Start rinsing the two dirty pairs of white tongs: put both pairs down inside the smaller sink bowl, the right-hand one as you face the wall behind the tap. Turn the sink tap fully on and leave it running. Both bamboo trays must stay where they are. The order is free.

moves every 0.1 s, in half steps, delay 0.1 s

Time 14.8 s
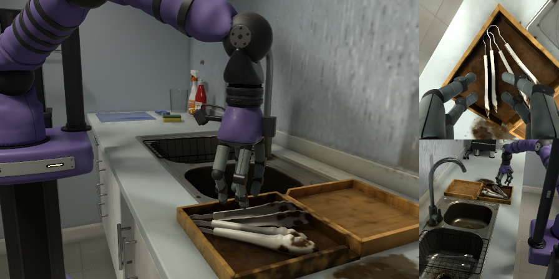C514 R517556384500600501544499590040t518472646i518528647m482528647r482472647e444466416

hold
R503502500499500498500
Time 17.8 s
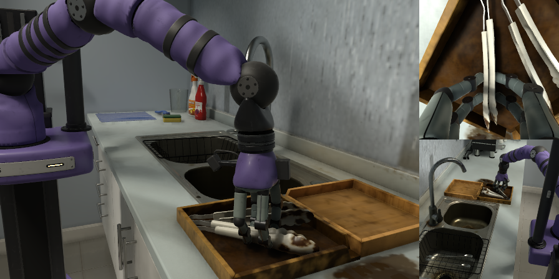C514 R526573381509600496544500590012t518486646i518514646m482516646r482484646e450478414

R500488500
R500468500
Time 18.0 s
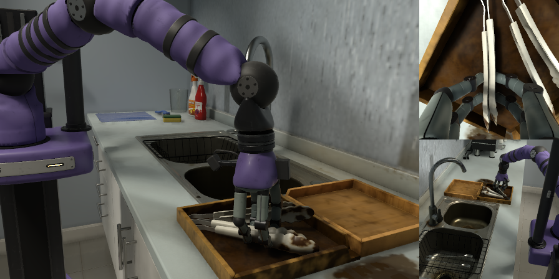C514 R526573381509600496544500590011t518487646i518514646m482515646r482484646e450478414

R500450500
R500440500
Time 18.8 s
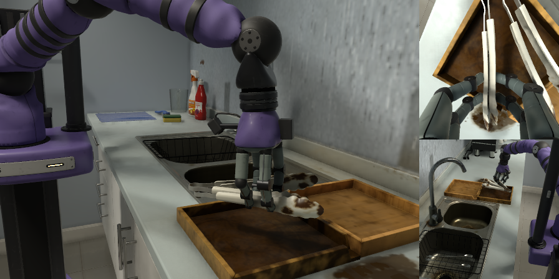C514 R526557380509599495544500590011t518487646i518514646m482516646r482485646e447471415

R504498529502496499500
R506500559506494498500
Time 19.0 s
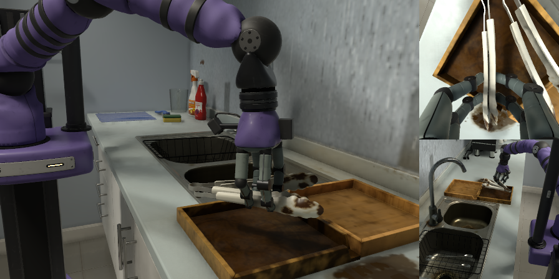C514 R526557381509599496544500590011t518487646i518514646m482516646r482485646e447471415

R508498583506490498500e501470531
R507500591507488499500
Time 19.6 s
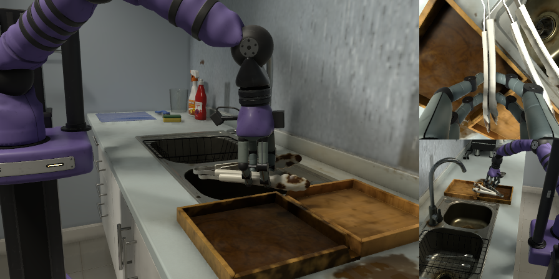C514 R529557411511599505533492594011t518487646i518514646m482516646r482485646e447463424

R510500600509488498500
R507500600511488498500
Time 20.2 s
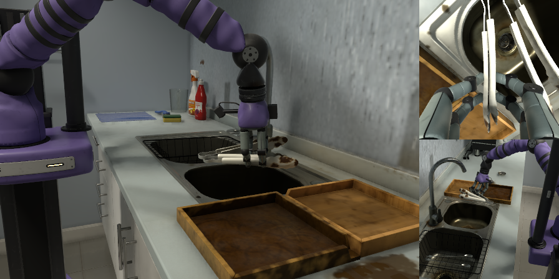C514 R532558444513598516520482596011t518487646i518514646m482516646r482485646e449460433

R501554578502492499500
R500572564
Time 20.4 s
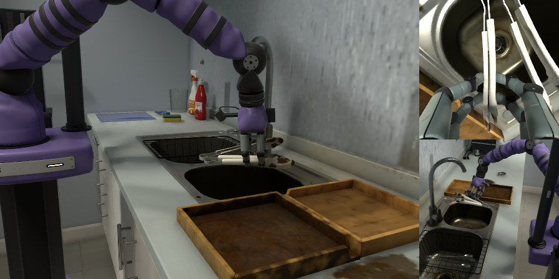C514 R532563454512598518516481597011t518487646i518514646m482516646r482485646e451461437

R495586546497498500500
R493592535494498500500
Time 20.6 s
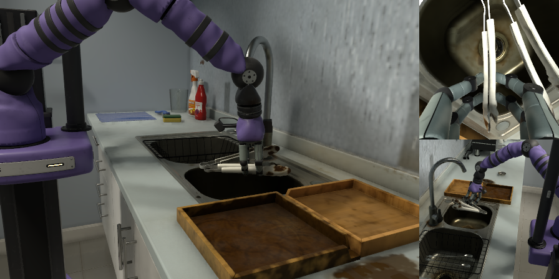C514 R532572460512598517515481597011t518487646i518514646m482516646r482485646e454464440

R495594528490500501500
R497596524486500502500
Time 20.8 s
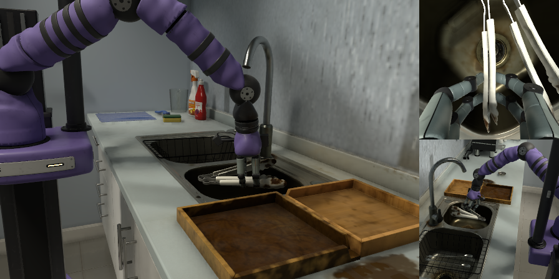C514 R531582464512598515515484598011t518487646i518514646m482516646r482485646e457469443

R499596520483500502500e532554565
R499592514482500500500e529556567
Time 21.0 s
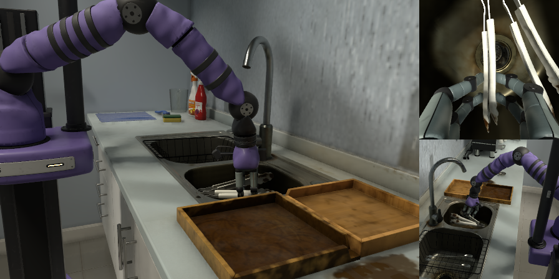C514 R531593466511599509515490598011t518487646i518514646m482516646r482485646e461475448

R499576511484500500500
R500558506490500501500
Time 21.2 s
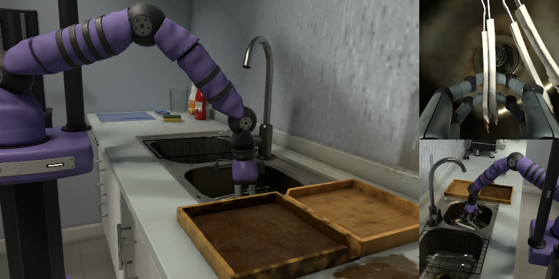C514 R531603467510599502515496599011t518487646i518514646m482516646r482485646e464481455

R498540501
R500528500m500467482
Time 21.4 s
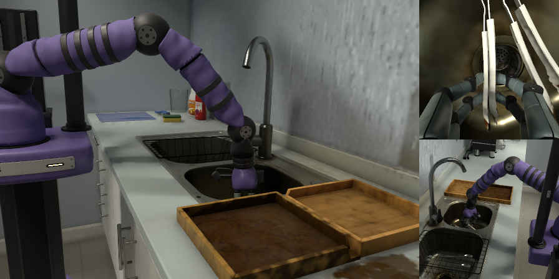C514 R531609467510599499515499599011t518487646i518514646m482516646r482485646e466486459

R500514500
hold
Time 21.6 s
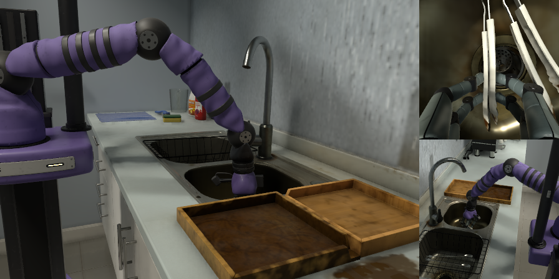C514 R531612467510599499515499599011t518487646i518514646m482516646r482485646e467489459

hold
hold
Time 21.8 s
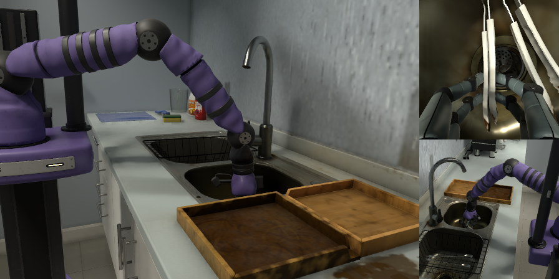C514 R531612467510599499515499599011t518487646i518514646m482516646r482485646e467489459

R500500500t500517492i500475488m500474488r500527487
Rt500506498i500491497m500491497r500510497
Rt500499500i500501500m500501500r500499500
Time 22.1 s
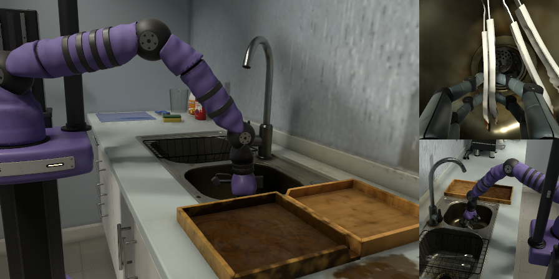C514 R531612467510599499515499599011t518487646i518514646m482516646r482484646e467489459

Rt500499500i500501500m500501500r500499500
Rt500498500i500501500m500501500r500498500
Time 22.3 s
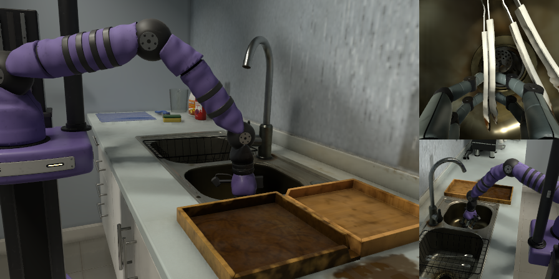C514 R531612467510599499515499599013t518486646i518515647m482517647r482484647e467490459

Rt500498499i500501499m500501499
Rt500494499i500505499m500505499r500495499
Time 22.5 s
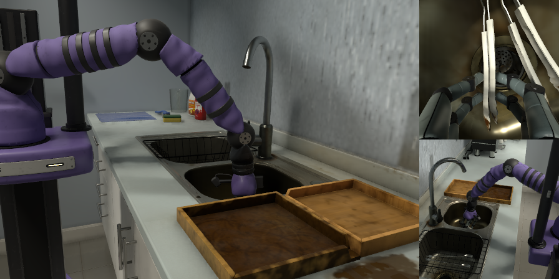C514 R531612467510599499515499599016t518484647i518516647m482518647r482482647e467490459

Rt500494500i500506500m500506500r500495500
Rm500504501r500496500
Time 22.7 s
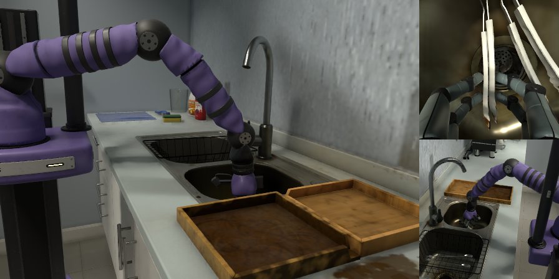C514 R531612467510599499515499599019t518482646i518517646m482519646r482481647e467490459

hold
R500494500
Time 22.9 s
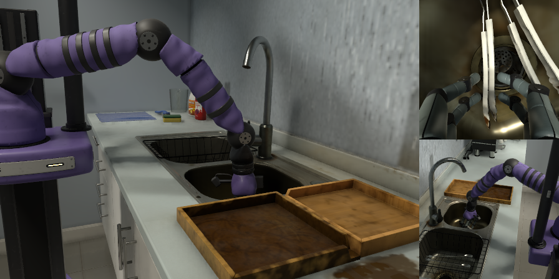C514 R531612467510599499515499599027t518478646i518521646m482523646r482478647e467490459

R500474500t500499500i500501500
R498450501499500498500
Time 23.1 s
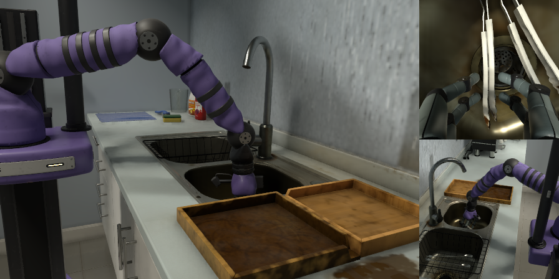C514 R531611467510599499515499599028t518478646i518522646m482523647r482477647e467489459

R493428501498500494500
R486416499496500490500
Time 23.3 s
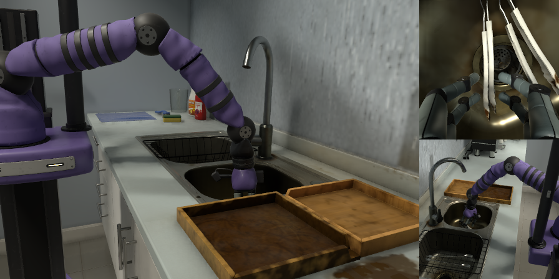C514 R531606467511599499515500599029t518477646i518523646m482523647r482477647e466485459

R480408499497498484500
R474404501497498481500
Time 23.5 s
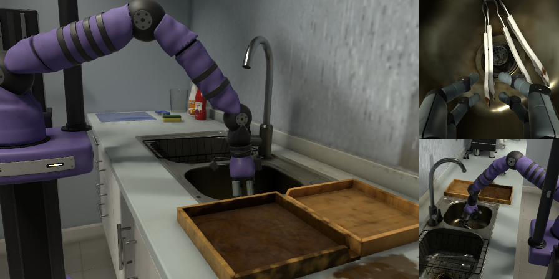C514 R529597467515599498515500599030t518477646i518523646m482523647r482477647e462476460

R471402509497498481500
R470404523497500481500
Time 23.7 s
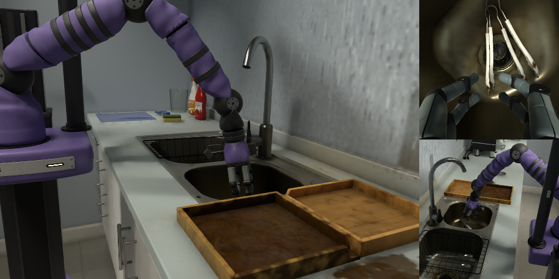C514 R527586467522597497514500599030t518477646i518523646m482523647r482477647e457465461

R473414542497500484500
R473422558498500489500
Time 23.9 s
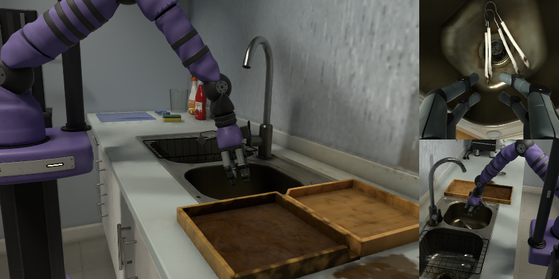C514 R524576470529596496513500599030t518477646i518523646m482523647r482477647e450455465

R474432570499500493500
R476440579499500493500
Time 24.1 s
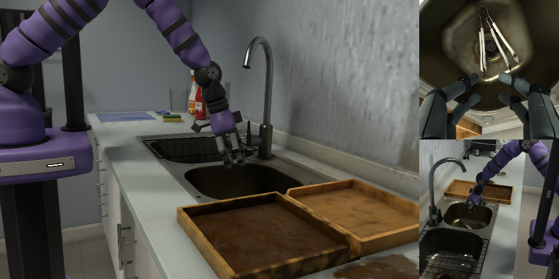C514 R521567476534594495513500599030t518477646i518523646m482523647r482477647e443448470

R478444582499500493500
R481444585499500496500
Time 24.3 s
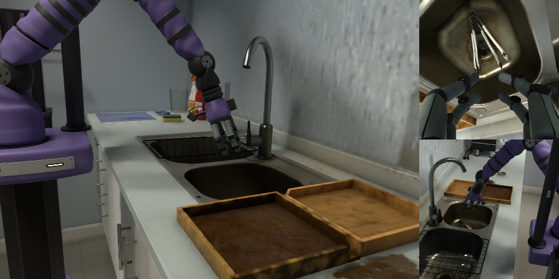C514 R518560484537593495513500599030t518477646i518523646m482523647r482477647e437443475

R488446587499500496500
R496450590e470492547
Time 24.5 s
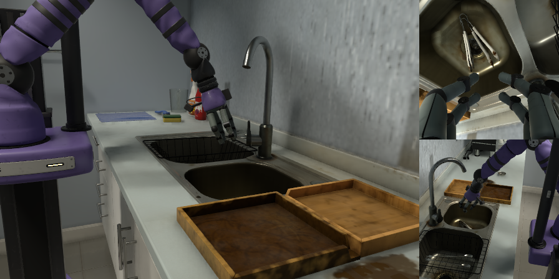C514 R516554494539592495513500599030t518477646i518523646m482523647r482477647e432441481

R506456593
R515460590
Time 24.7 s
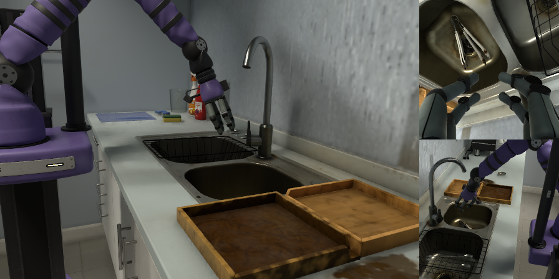C514 R516548504540592495513500599030t518477646i518523646m482523647r482477647e429439486

R520464588
R522468584
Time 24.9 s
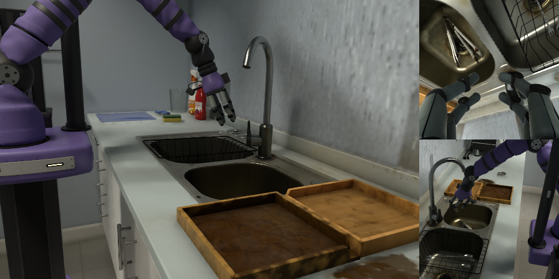C514 R517544514540592495513500599030t518477646i518523646m482523647r482477647e428441490

R518474569
R513482549
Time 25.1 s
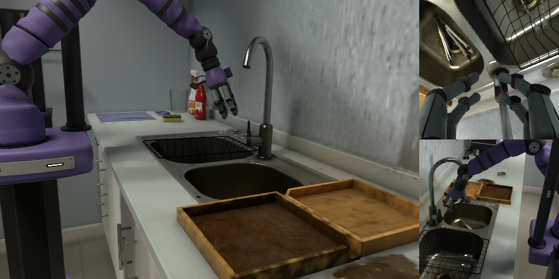C514 R519540523540592495513500599030t518477646i518523646m482523647r482477647e429443493

R508490525
hold
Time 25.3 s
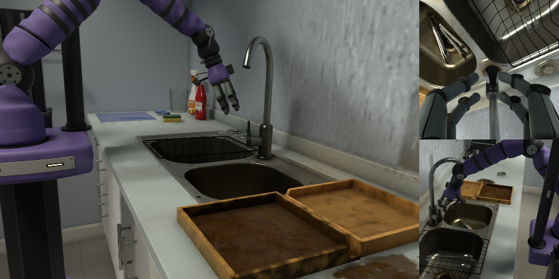C514 R521538529539592494513500599030t518477646i518523646m482523647r482477647e430445496

R500500500
hold
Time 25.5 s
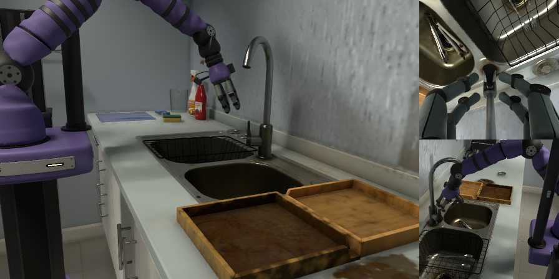C514 R521538530540592495513500599030t518477646i518523646m482523647r482477647e431445496

R502500499t500502500i500498500m500496500r500503500
R511504498t500504500i500495500m500494500r500505500
R521508497r500505500
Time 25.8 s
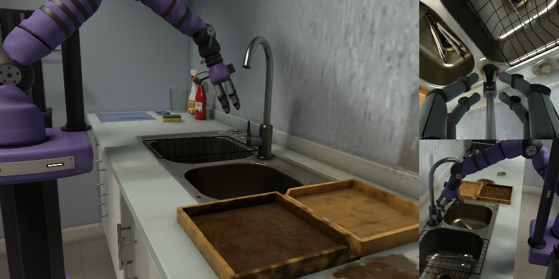C514 R522538530540592495513500599029t518477646i518523646m482523647r482478647e431445496

R529510496t500504500i500495500m500494499r500505500
R529508496t500504500i500495500m500494499r500505500
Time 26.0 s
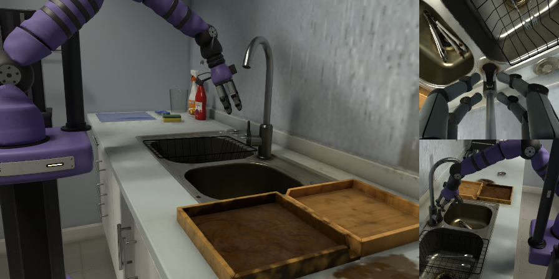C514 R524539530540592495513500599023t518480646i518519646m482519647r482481647e432447496

R527508498t500504500i500495500m500494500r500505500
R527508498t500504500i500495500r500505500
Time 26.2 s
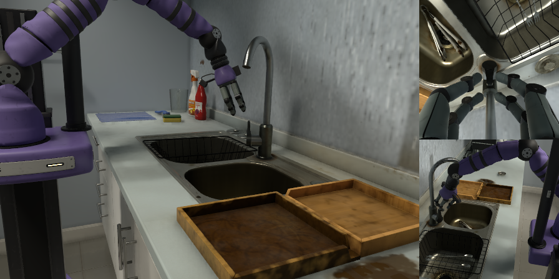C514 R527540529540592495513500599018t518483646i518517646m482516646r482483647e435449496

R527510495t500504500i500495500m500496500r500505500
R527512495t500504500i500495500m500495500r500505500
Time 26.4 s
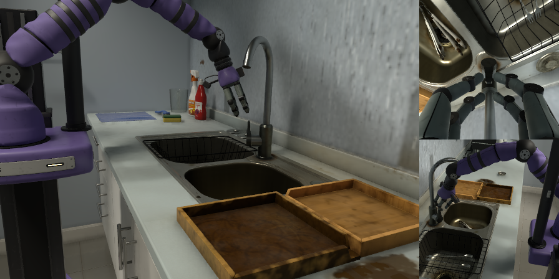C514 R530541529540592495513500599013t518485646i518514647m482513647r482486647e437451497

R521516497t500504500i500495500m500495500r500505500
R517520498t500504500i500495500m500495500r500505500
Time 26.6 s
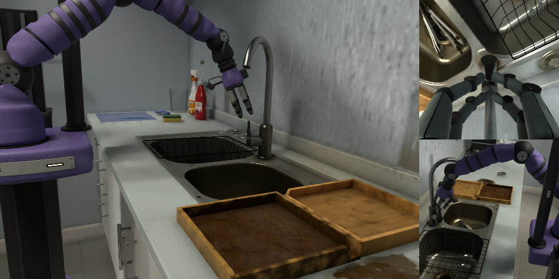C514 R533542528539592495513500599008t518488646i518511647m482510647r482489647e439454496

R510524499t500504500i500495500m500495500r500505500
R506526500t500504501i500496500r500504500
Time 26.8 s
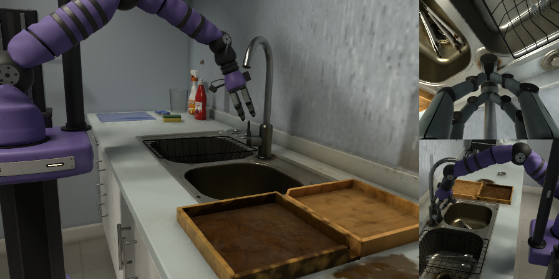C514 R535544528539592495513500599002t518490646i518508647m482508647r482492647e441456497

R500528500t500504501i500497500
R499530498t500503499i500495498m500493497r500507497
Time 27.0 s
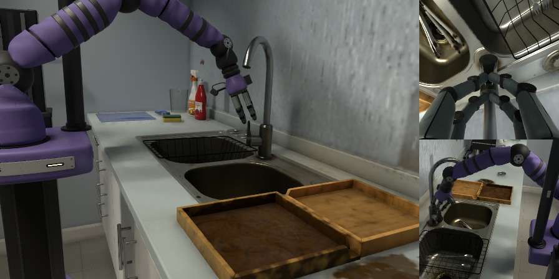C514 R536547528540592495513500599000t518492647i518506647m482507648r482493648e442457497

R497528500t500511494i500483491m500483491r500518491
R493524501t500504498i500492497m500492497r500508497
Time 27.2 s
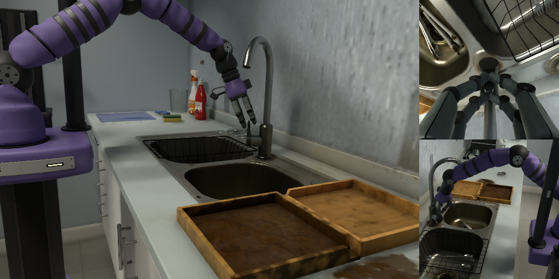C514 R536551528540592495513500599000t518493647i518507647m482506648r482493648e443459498

R486516502m500493497r500507497
R480506501m500494497
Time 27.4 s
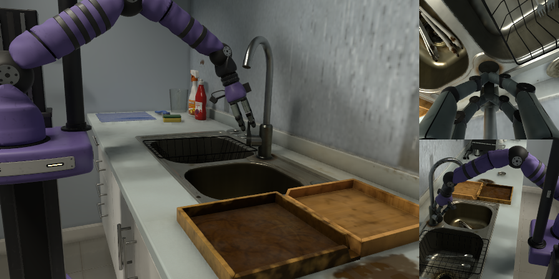C514 R535554528540592495513500599000t518494646i518505647m482506647r482494647e443459498

R473504502500500500500t500503498i500494497
R467506505r500506497
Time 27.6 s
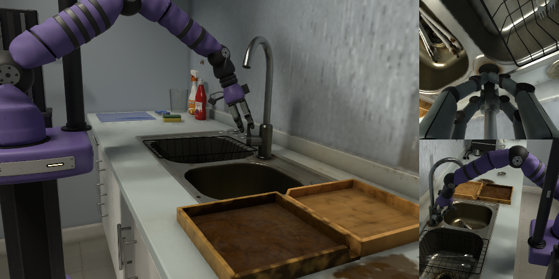C514 R534554528540591495513500599000t518493647i518505647m482506647r482494647e442458498

R466510506
R468512506m500493497
